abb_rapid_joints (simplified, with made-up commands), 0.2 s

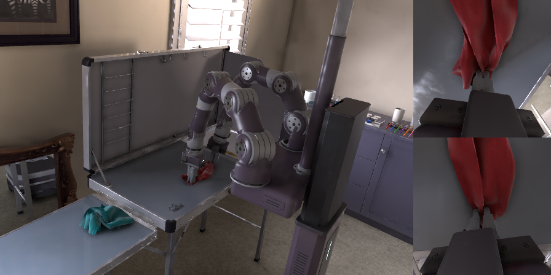R joints 4 35 39 91 23 8 -135, 448 -205 804, 14 4 -99, 94 32 15, 10. L joints -27 46 26 87 0 22 -62, 419 3 803, -1 0 -100, -100 -1 1, 2. Torso joints 713. Base. Camera -389 1166 1580, 51 -78 -37, -81 -58 11
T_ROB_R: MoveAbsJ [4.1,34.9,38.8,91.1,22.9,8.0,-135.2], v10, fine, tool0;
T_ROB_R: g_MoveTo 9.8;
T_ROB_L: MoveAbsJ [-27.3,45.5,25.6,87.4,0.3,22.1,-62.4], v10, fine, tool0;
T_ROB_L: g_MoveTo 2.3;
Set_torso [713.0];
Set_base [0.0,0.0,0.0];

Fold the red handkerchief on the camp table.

T_ROB_R: MoveAbsJ [4.3,34.6,39.6,90.8,23.5,7.9,-136.0], v20, fine, tool0;
T_ROB_R: g_MoveTo 24.8;
T_ROB_L: MoveAbsJ [-27.3,45.8,25.7,87.3,0.1,21.8,-62.2], v10, fine, tool0;
T_ROB_L: g_MoveTo 0.2;
Set_base [0.0,-0.1,0.0];
